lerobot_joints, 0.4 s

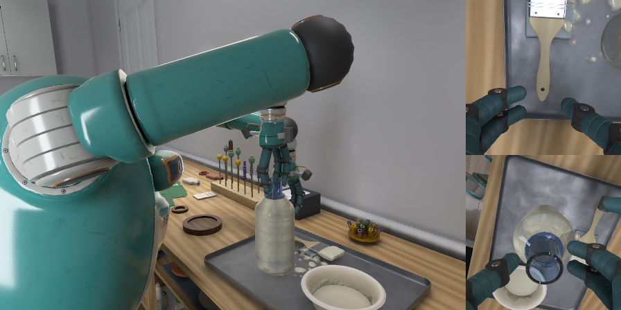R joints 119 32 -83 95 106 -83 42, 407 54 221, 0 -1 -100, 70 71 0, 50, tips 0 -34 145, 12 33 147, -12 33 146. L joints 85 60 -71 100 -94 81 -94, 492 182 92, 2 -4 -100, -89 -45 0, 36, tips 0 27 146, 12 -26 146, -12 -26 146. Torso joints 456. Base. Camera 160 -648 447, 21 96 -21, 98 -22 -3
{"right_j1.pos": 118.8, "right_j2.pos": 31.9, "right_j3.pos": -82.6, "right_j4.pos": 95.3, "right_j5.pos": 105.8, "right_j6.pos": -83.3, "right_j7.pos": 42.0, "right_grip.pos": 39, "right_thumb_x.pos": 0.0, "right_thumb_y.pos": -33.8, "right_thumb_z.pos": 145.4, "right_index_x.pos": 11.5, "right_index_y.pos": 32.9, "right_index_z.pos": 146.5, "right_middle_x.pos": -11.5, "right_middle_y.pos": 32.9, "right_middle_z.pos": 146.4, "left_j1.pos": 85.0, "left_j2.pos": 59.8, "left_j3.pos": -71.5, "left_j4.pos": 100.4, "left_j5.pos": -93.9, "left_j6.pos": 80.6, "left_j7.pos": -94.3, "left_grip.pos": 28, "left_thumb_x.pos": 0.0, "left_thumb_y.pos": 27.3, "left_thumb_z.pos": 145.6, "left_index_x.pos": 11.5, "left_index_y.pos": -25.7, "left_index_z.pos": 146.4, "left_middle_x.pos": -11.5, "left_middle_y.pos": -25.7, "left_middle_z.pos": 146.4, "t1.pos": 456.4, "forward.pos": 0.0, "left.pos": 0.0, "turn_left.pos": 0.0}

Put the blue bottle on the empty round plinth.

{"right_j1.pos": 118.8, "right_j2.pos": 32.0, "right_j3.pos": -82.5, "right_j4.pos": 95.4, "right_j5.pos": 105.8, "right_j6.pos": -83.3, "right_j7.pos": 42.0, "right_grip.pos": 40, "right_thumb_x.pos": 0.0, "right_thumb_y.pos": -34.5, "right_thumb_z.pos": 145.4, "right_index_x.pos": 11.5, "right_index_y.pos": 33.0, "right_index_z.pos": 146.5, "right_middle_x.pos": -11.5, "right_middle_y.pos": 32.9, "right_middle_z.pos": 146.4, "left_j1.pos": 85.4, "left_j2.pos": 59.9, "left_j3.pos": -71.2, "left_j4.pos": 100.5, "left_j5.pos": -93.5, "left_j6.pos": 81.2, "left_j7.pos": -94.3, "left_grip.pos": 29, "left_thumb_x.pos": 0.0, "left_thumb_y.pos": 27.5, "left_thumb_z.pos": 145.6, "left_index_x.pos": 11.5, "left_index_y.pos": -26.0, "left_index_z.pos": 146.3, "left_middle_x.pos": -11.5, "left_middle_y.pos": -25.9, "left_middle_z.pos": 146.4, "t1.pos": 456.4, "forward.pos": -0.1, "left.pos": 0.2, "turn_left.pos": 0.0}
